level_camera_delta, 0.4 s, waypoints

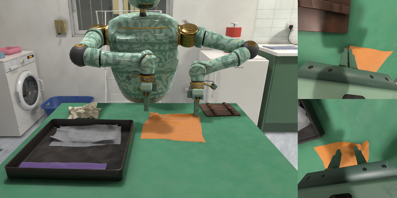R -11 403 963, -2 100 -3, 8 3 100, 40. L 225 460 1005, -2 96 -28, -7 -28 -96, 2. Base. Camera 479, 0 36 93, 100 1 0

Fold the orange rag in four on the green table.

R505507539500500500500 L500500500500500500498 B500500500
